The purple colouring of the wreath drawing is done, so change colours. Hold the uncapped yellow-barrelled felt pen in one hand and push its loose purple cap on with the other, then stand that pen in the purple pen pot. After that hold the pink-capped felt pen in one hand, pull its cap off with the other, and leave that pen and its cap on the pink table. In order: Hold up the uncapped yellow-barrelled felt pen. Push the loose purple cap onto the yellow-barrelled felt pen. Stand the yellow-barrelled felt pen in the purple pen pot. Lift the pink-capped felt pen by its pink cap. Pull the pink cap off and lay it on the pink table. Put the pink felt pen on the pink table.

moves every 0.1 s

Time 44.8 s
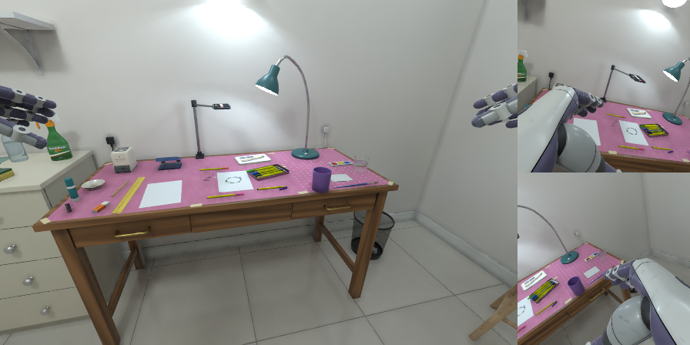C524 R584514336443558557567494574096t515488623i521606624m504606625r487607622l472604602e635558268 L415518338565551557549530418096t515512623i521394624m504394625r487393622l472396602e375580270 E488524

hold
B500499497
B500496491
B500492481
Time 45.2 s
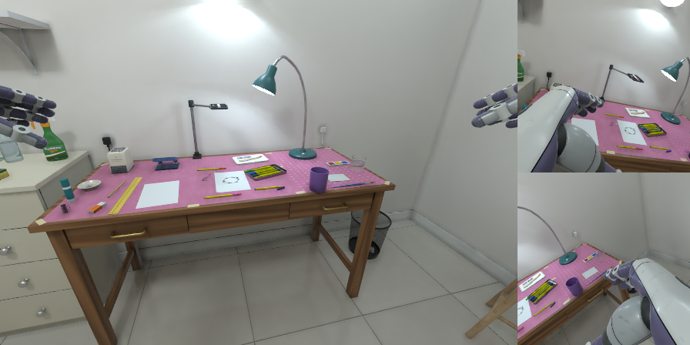C524 R584514336443558557567494574096t515488623i521606624m504606625r487607622l472604602e635558268 L415518338565551557549530418096t515512623i521394624m504394625r487393622l472396602e376580270 E488524

B500488471
B501483461
B501479452
B502475444
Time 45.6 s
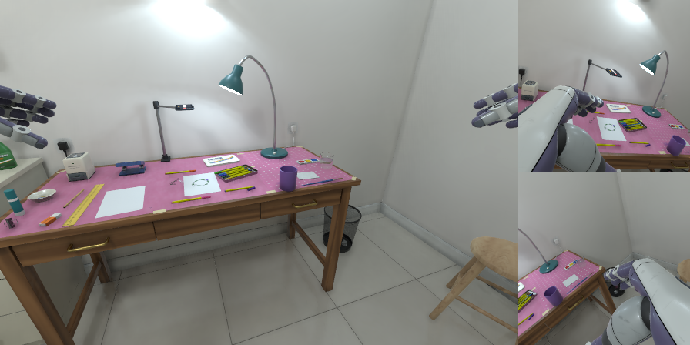C524 R584514336443558557567494574096t515488623i521606624m504606625r487607622l472604602e633558270 L415518338565551557548530418096t515512623i521394624m504394625r487393622l472396602e373580266 E488524

B503472436
B505469431
B507467426
B509464421
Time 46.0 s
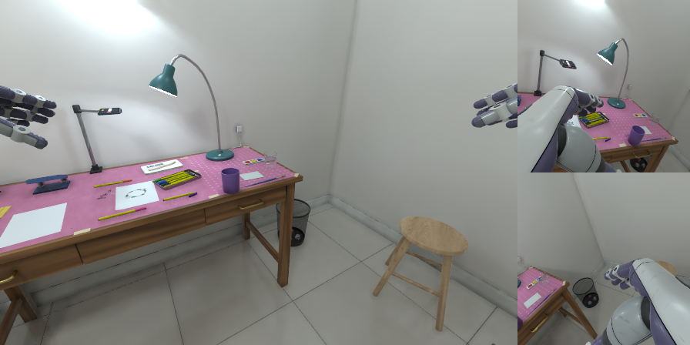C524 R584514336443558558567494574096t515488623i521606624m504606625r487607622l472604602e635558268 L415518338565551557548530418096t515512623i521394624m504394625r487393622l472396602e376580270 E488524

B512463417
B515462414
B517463413
B519464414
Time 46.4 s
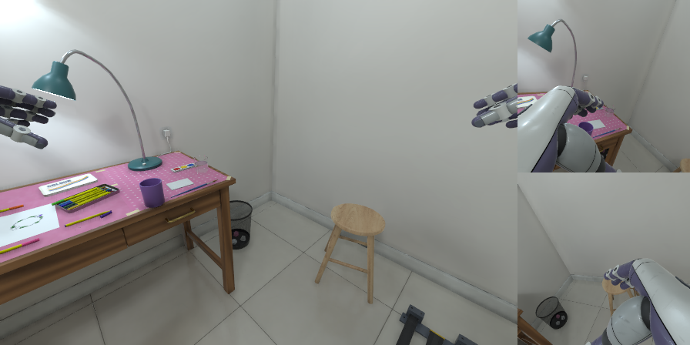C524 R584514336443558558567494574096t515488623i521606624m504606625r487607622l472604602e631558270 L415518338565551557548530418096t515512623i521394624m504394625r487393622l472396602e372580264 E488524

B521466416
B522469419
B523472422
B522476428
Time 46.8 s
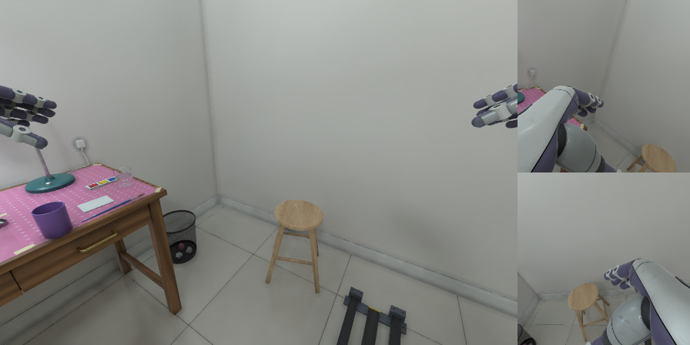C524 R584514336442558557567494574096t515488623i521606624m504606625r487607622l472604602e632558269 L415518338565551557548530418096t515512623i521394624m504394625r487393622l472396602e373580265 E488524

B521478433
B519482440
B518486447
B515489456
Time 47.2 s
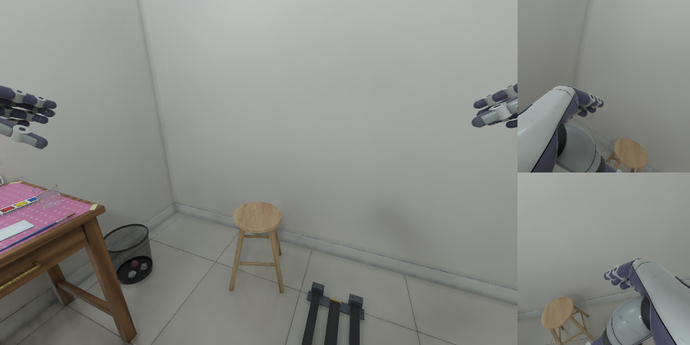C524 R584514336442558557567494574096t515488623i521606624m504606625r487607622l472604602e633558269 L415518338565551557548530418096t515512623i521394624m504394625r487393622l472396602e374580266 E488524

B512491465
B509494475
B505497485
hold
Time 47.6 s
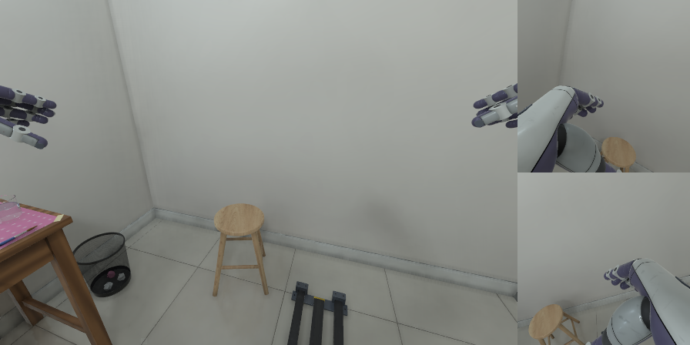C524 R584515336442558557567494574096t515488623i521606624m504606625r487607622l472604602e634558268 L415518338565551557548530418096t515512623i521394624m504394625r487393622l472396602e375580269 E488524

hold
hold
hold
hold
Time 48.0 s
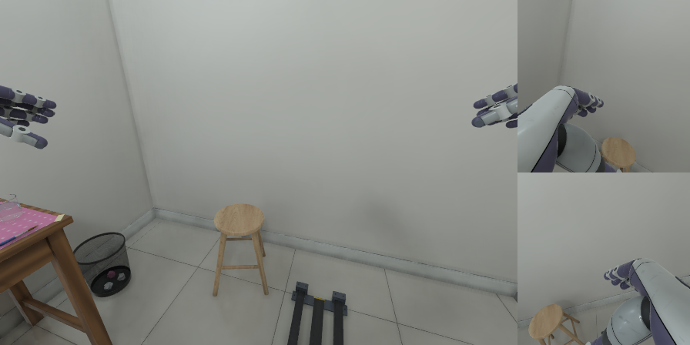C524 R584514336443558557567494574096t515488623i521606624m504606625r487607622l472604602e635558268 L415518338565551557549530418096t515512623i521394624m504394625r487393622l472396602e375580270 E488524

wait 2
E504500
E521502
E550504
E585507
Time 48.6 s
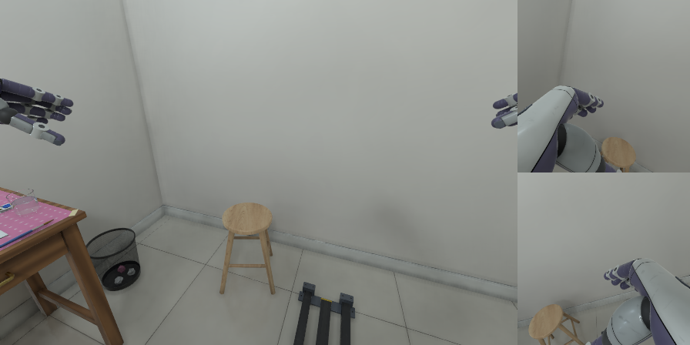C524 R592514330447558561572494569096t515488623i521606624m504606625r487607622l472604602e637558258 L423518343569551552543530415096t515512623i521394624m504394625r487393622l472396602e379580278 E492524

E616510
E639512
E647512
E642512
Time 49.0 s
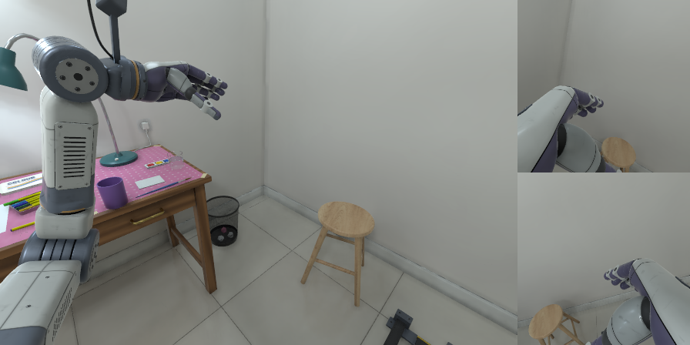C527 R630513271484558580597494524096t515488623i521606624m504606625r487607622l472604602e634557186 L490517366585551511495530405096t515512623i521394624m504394625r487393622l472396602e419579331 E522526

E623510
E592508
E556505
hold
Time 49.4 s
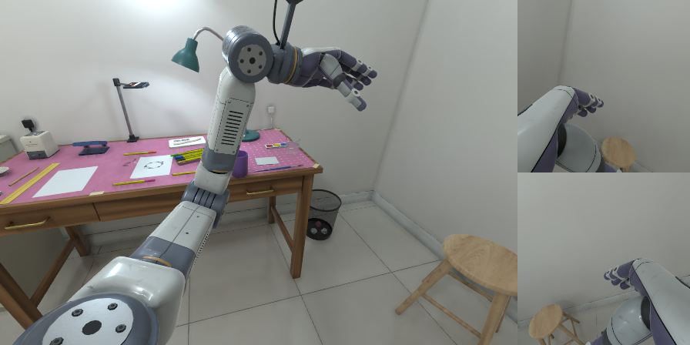C529 R636512210520558579598494480096t515488623i521606624m504606625r487607622l472604602e604556132 L551516357582551474454530416096t515512623i521394624m504394625r487393622l472396602e472578355 E547528

hold
hold
hold
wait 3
Li499500500m500508500r500503501
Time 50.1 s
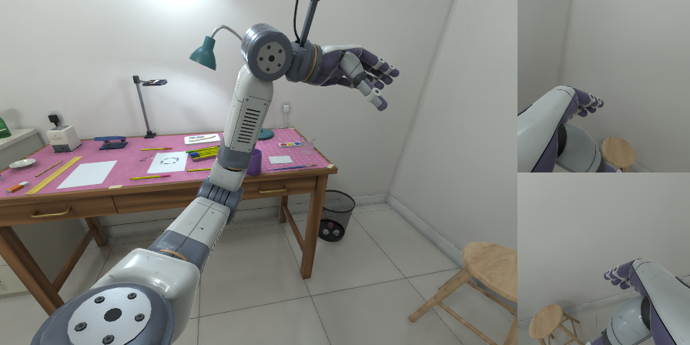C529 R636512206523558578597494476096t515488623i521606624m504606625r487607622l472604602e600556128 L555516355581551471451530418096t515512623i521394624m504394625r487393622l472396602e476578356 E549529

Li497500500m500530494r500525500l501510505
Li495500500m501553474r501555484l504540505
Li495500500m502550454r502558458l507562483
Lm502529458r502537446l506551456
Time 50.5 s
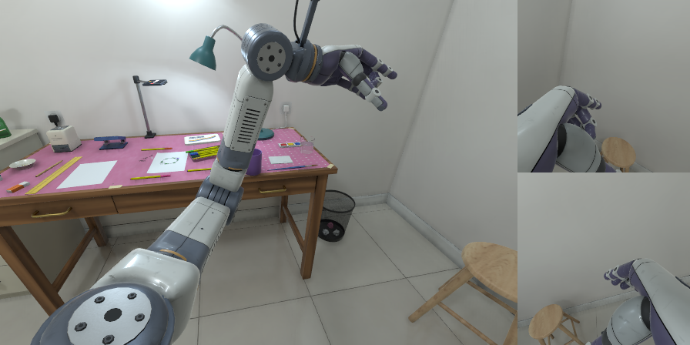C529 R636512206523558578597494476096t515488623i521606624m504606625r487607622l472604602e600556128 L555516355581551471451530418073t515512623i516395624m505453589r489455592l477451597e476578356 E549529

Lm501509476r501512463l503523457
Lr501501485l500502474
Lm500500498l500500494
Lm500500499r500500498l501500498
Lr500500499l501500498
Ll501500498
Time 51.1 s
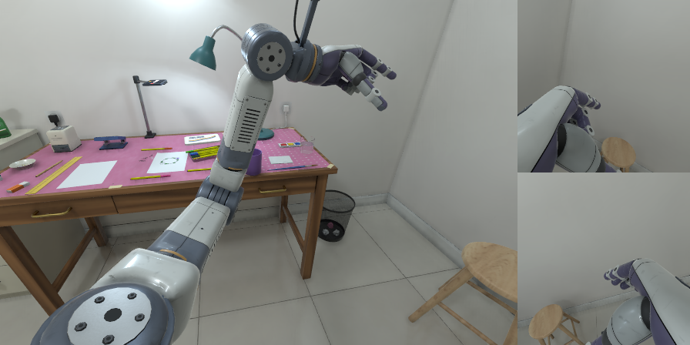C529 R636512206523558578597494476096t515488623i521606624m504606625r487607622l472604602e600556128 L555516355581551471451530418072t515512623i515395624m506456575r490460566l479462561e476578356 E549529

Ll500500499
Ll500499499
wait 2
L498501501t500499501i500502501
L489506506501497502500t500488501i500517499
L478512513503494505500
L465517521505490508500t500487501i500513495
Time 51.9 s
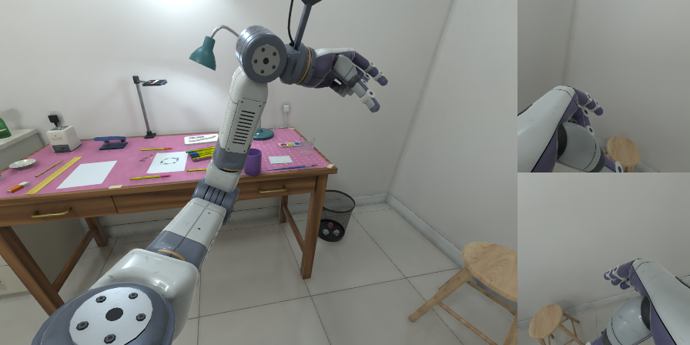C529 R636512206523558578597494477096t515488623i521606624m504606625r487607622l472604602e600556128 L551518357581553474454530417056t515504625i515410624m506456575r490460566l479461559e472579357 E549529

L458522526506488510500i501513483
L454524529506487510500t500496497i501511485
L454525528506487511500t500494493i501509490
L454525528506487511500t500489485i500502498
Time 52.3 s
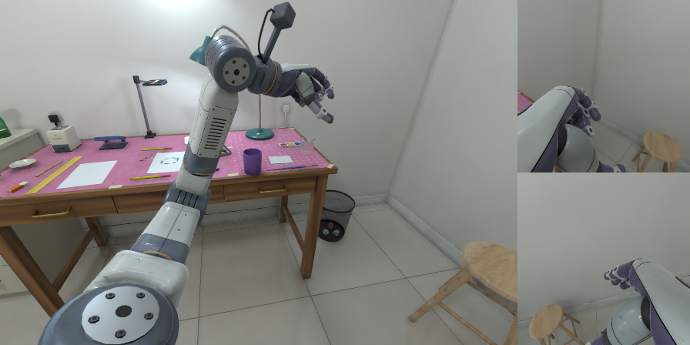C529 R636512205523558578597494477096t515488623i521606624m504606625r487607622l472604602e600556128 L534528368576565492464531412039t515494623i516424608m506456575r490460566l479461559e455581355 E549529

L454525528506486511500t501489484i501505500
L454525529506486511500t501490489
L454525529506487511500t500495497i500501499e466511486
L455526529506487511500t500495499i501507498m500500498r500500499l500500499e474515486
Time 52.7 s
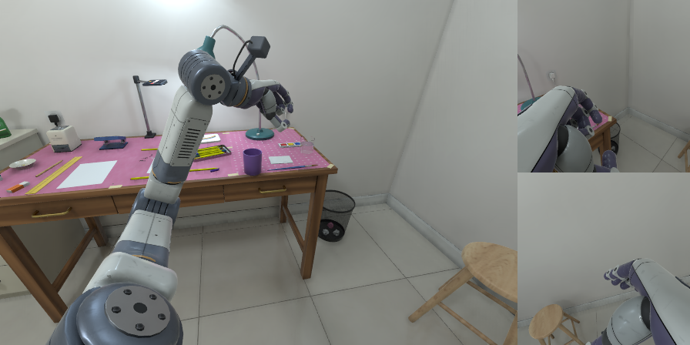C529 R636512205523558578597494477096t515488623i521606624m504606625r487607622l472604602e600556128 L516538380565575511476535409024t516481607i517428608m506456575r490460566l479461559e438584351 E549529

L455526528506487511500t500498499i500501500m500500499r499500500l500501500e481518486
L455526528506486511500t500497498i500504499r500500499l500501500
L454526529506486511500t501489496i501509497m500500498r500499498l500500498
L455526529506486511500t501499500i500498501m500500501r500500501l500499500
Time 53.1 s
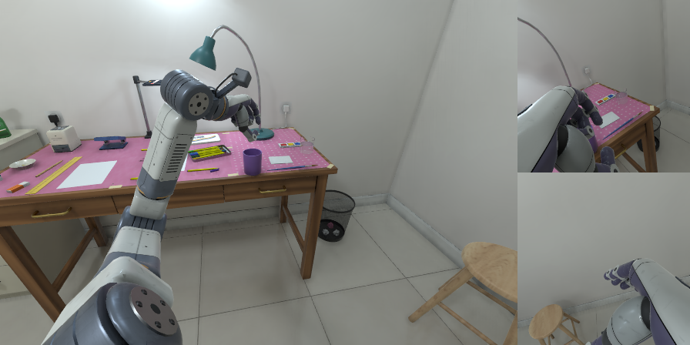C529 R636512205523558578597494477096t515488623i521606624m504606625r487607622l472604602e600556128 L497548392551582528487539409016t516476605i518434606m506456573r490460565l479461559e432592345 E549529

L455526529506486511500r500500501l500500501
L456526529506486511500i499493502
L456527530506486511500
L456528531505486511500
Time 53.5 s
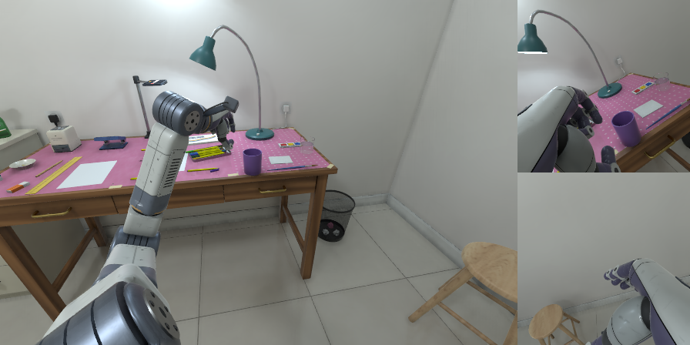C529 R636512205523558578597494477096t515488623i521606624m504606625r487607622l472604602e600556128 L479559404532585543498546411019t517477606i517429608m506456574r490460566l478461560e429601339 E549529

L457528531505487510500
L457528531505487510500
L457529532504487510500
L458529533503488510500
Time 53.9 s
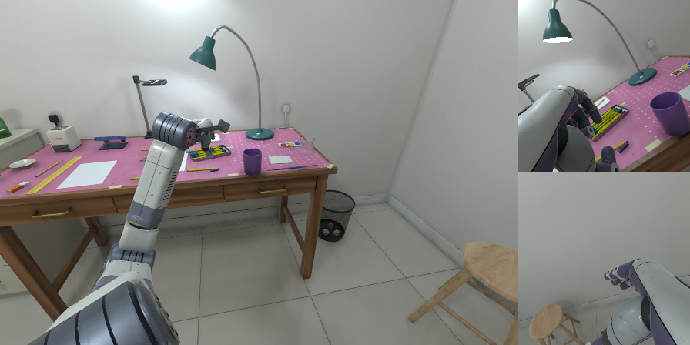C529 R636512205523558578597494477096t515488623i521606624m504606625r487607622l472604602e600556128 L463568415515585551505551414020t517477606i517429608m506456574r490460566l478461560e427608333 E549529

L460530534502489510500e493507490
L462531537500489508500e493502494
L467532539497491507500
L475534544491494503500
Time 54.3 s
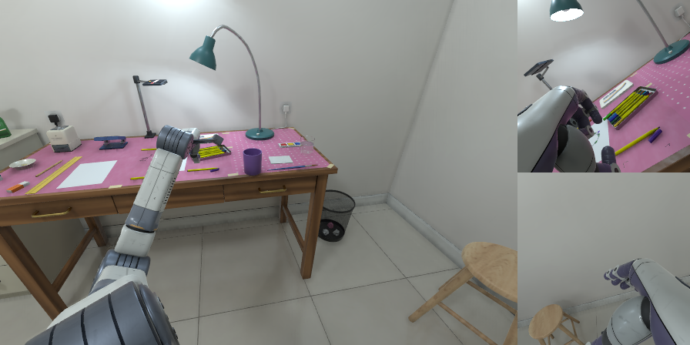C529 R636512205523558578597494476096t515488623i521606624m504606625r487607622l472604602e600556128 L445581431495586551512552415020t517477606i517429608m506456574r490460566l478461560e424609330 E549529

L484535546485497500500
L490533544483499498500
L493528539484499498500
L495521530488500498500
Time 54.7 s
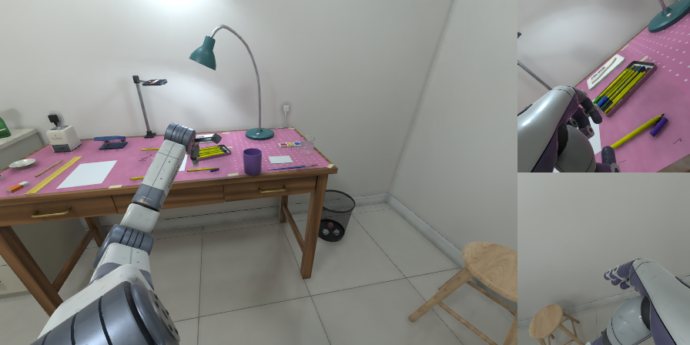C529 R636512205523558578597494476096t515488623i521606624m504606625r487607622l472604602e600556128 L440594447494594532515533407020t517477606i517429608m506456574r490460566l478461560e426597339 E549529

L497515521491500498500
L499508511
hold
hold
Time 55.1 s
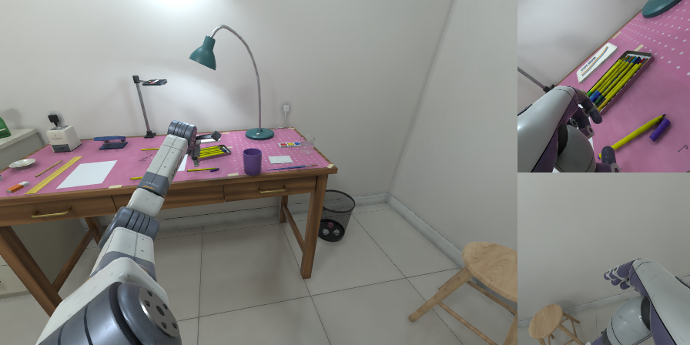C529 R636512206523558578597494476096t515488623i521606624m504606625r487607622l472604602e600556128 L439598452495597524515525404020t517477606i517429608m506456574r490460566l478461560e428591343 E549529

hold
hold
L501505503497499499500
L501509506493499498500
L501513509489498497500
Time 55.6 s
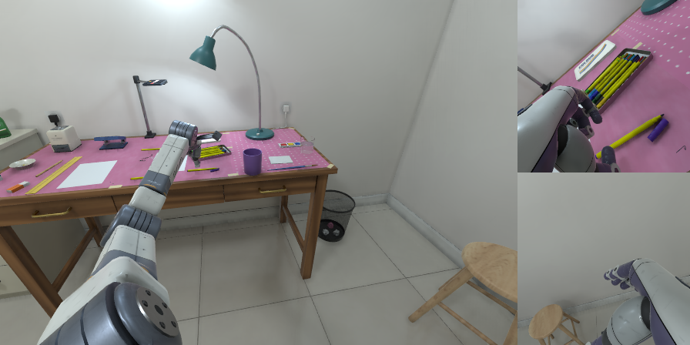C529 R636512206523558578597494476096t515488623i521606624m504606625r487607622l472604602e600556129 L439600453497598520516521404020t517477606i517429608m506456574r490460566l478461560e429590345 E549529

L501514510487498497500
L501518510486498497500
L501520509488499498500
L502519506493499499500
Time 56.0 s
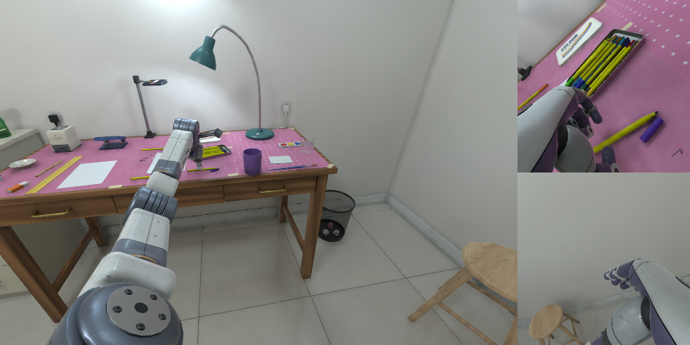C529 R636512205523558578597494476096t515488623i521606624m504606625r487607622l472604602e600556128 L439607456500600502519502402020t517477606i517429608m506456574r490460566l478461560e439582352 E549529

L501515503
L500509500500500500500
hold
hold
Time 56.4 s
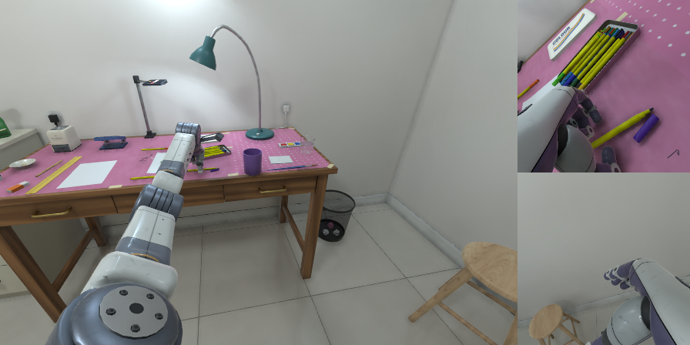C529 R636512206523558578597494477096t515488623i521606624m504606625r487607622l472604602e600556128 L440611457501600500519500402020t517477606i517429608m506456574r490460566l478461560e441581352 E549529

hold
L500501500
L500503500
L500505500
L500506500
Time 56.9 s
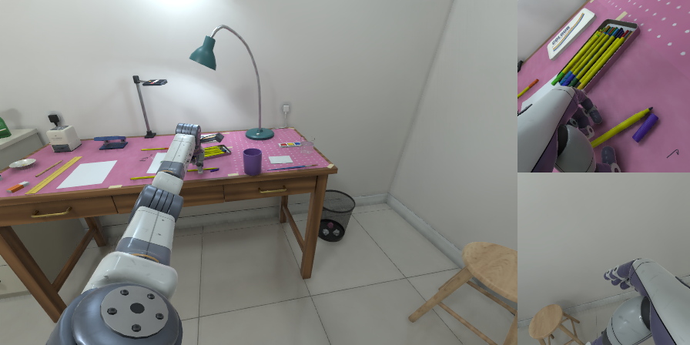C529 R636512206523558578597494476096t515488623i521606624m504606625r487607622l472604602e600556128 L440612457501600500519500402020t517477606i517429608m506456574r490460566l478461560e441582352 E549529

L500506500
L500506500499500501500
L500500500500500500500
hold
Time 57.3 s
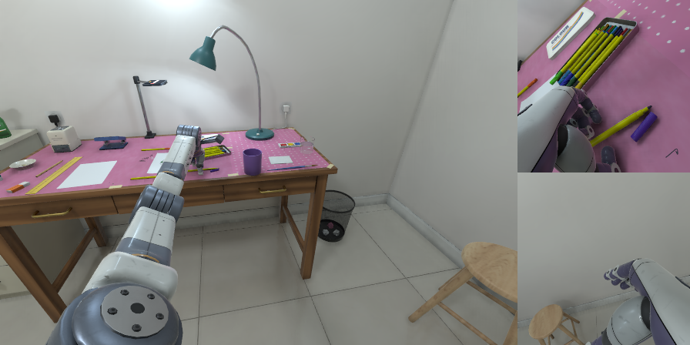C529 R636512205523558578597494476096t515488623i521606624m504606625r487607622l472604602e600556129 L440613457500600500519500402020t517477606i517429607m506456574r490460566l478461560e441582352 E549529

L500500500500500500500
hold
L500500500
hold
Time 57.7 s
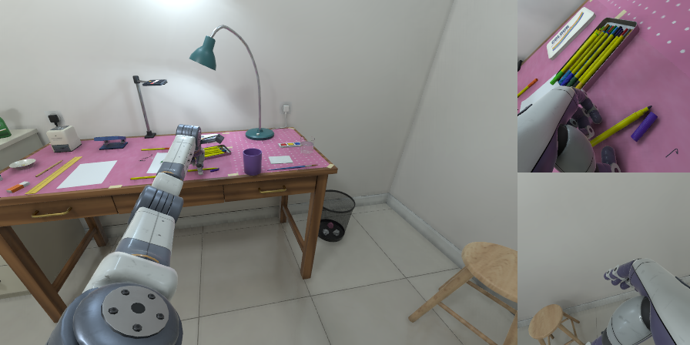C529 R636512205523558578597494476096t515488623i521606624m504606625r487607622l472604602e600556129 L440613457500600501519500402020t517477606i517429608m506456574r490460566l478461560e441582352 E549529

Lt500496500i500503500
L500500500499500500500t500495500i500505500
hold
Li500505500
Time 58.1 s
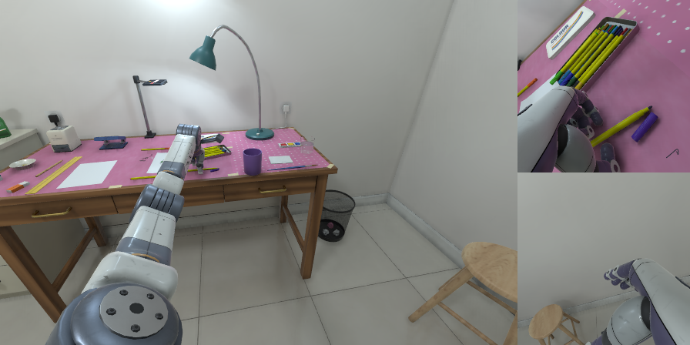C529 R636512205523558578597494476096t515488623i521606624m504606625r487607622l472604602e600556128 L440613457500600500519500402013t517473606i517433608m506456574r490460566l478461560e442582352 E549529

Lt500498500i500505500
Li500505500
Lt500497500i500505500
Lt500497500i500505500
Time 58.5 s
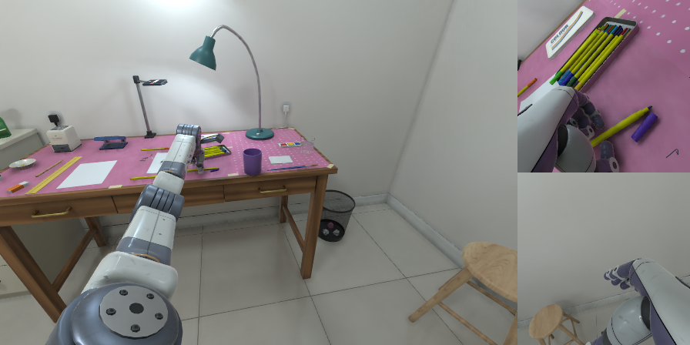C529 R636512206523558578597494476096t515488623i521606624m504606625r487607622l472604602e600556128 L440613457500600500519500402008t517471607i518438608m506457574r490460566l478461560e442582352 E549529

Lt500497500i500505500
Lt500497500i500505500
Lt500497500i500505500
Lt500496500i500505500
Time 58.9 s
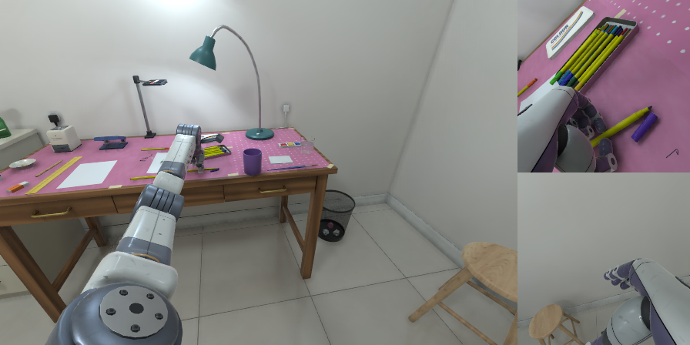C529 R636512206523558578597494476096t515488623i521606624m504606625r487607622l472604602e600556128 L440613457500600500519500402001t517467607i519444608m506457574r490460566l478461560e442582352 E549529

Li501505500
L500501500t501499499i501502499
L500502500t501498497i501504497m500500499r500500499l501499499
Lt501496497i501505497m500500498r500500498l501499498
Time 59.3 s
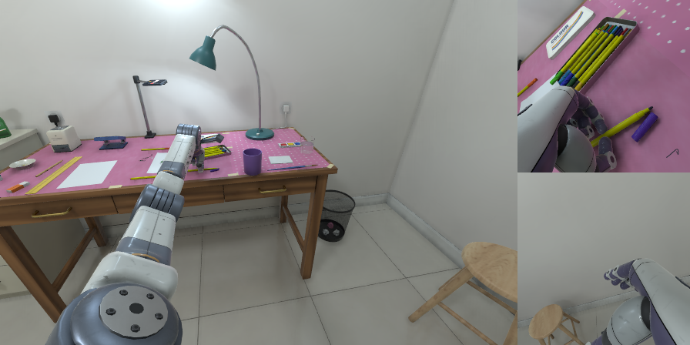C529 R636512206523558578597494476096t515488623i521606624m504606625r487607622l472604602e600556129 L440613457500600500519500402000t518466606i519446608m506457574r490460566l478461559e442582352 E549529

L500502500
Lt500496499m500500498r500500498
Ll500500499
hold
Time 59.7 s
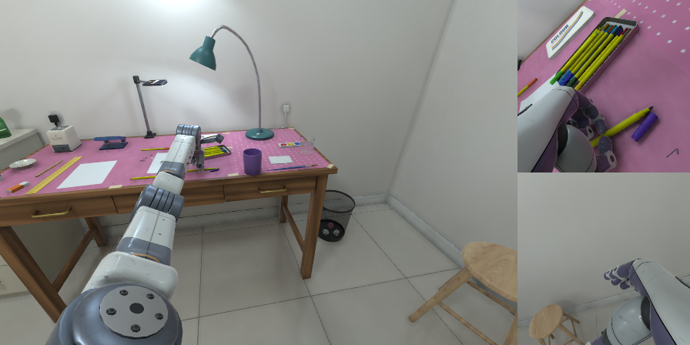C529 R636512206523558578597494476096t515488623i521606624m504606625r487607622l472604602e600556129 L440613457500600500519500402000t518465606i520447608m506456571r490460563l479460557e441582352 E549529

L500503500
hold
hold
L500502500
hold
hold
hold
L500503500
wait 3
L500502500
hold
hold
L500489500
L500476499501500500500
